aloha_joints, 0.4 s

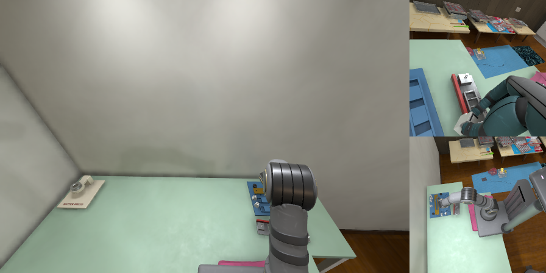R joints -2 31 -17 113 151 -50 -19, 394 -187 898, 29 -16 -94, -82 -54 -16, 4, tips 13 28 104, 13 51 105, 6 38 52. Torso joints 588. Base. Camera 27 162 1576, 81 3 -58, 3 -100 0
[-0.029, 0.545, -0.305, 1.980, 2.641, -0.869, -0.339, 0.04, 0.013, 0.028, 0.104, 0.013, 0.051, 0.105, 0.006, 0.038, 0.052, 0.588, 0.000, 0.000, 0.000]

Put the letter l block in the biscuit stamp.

[0.308, 0.598, -0.094, 1.854, 2.732, -1.057, -0.305, 0.00, 0.014, 0.038, 0.101, 0.015, 0.041, 0.102, 0.006, 0.038, 0.052, 0.588, 0.000, 0.000, 0.000]
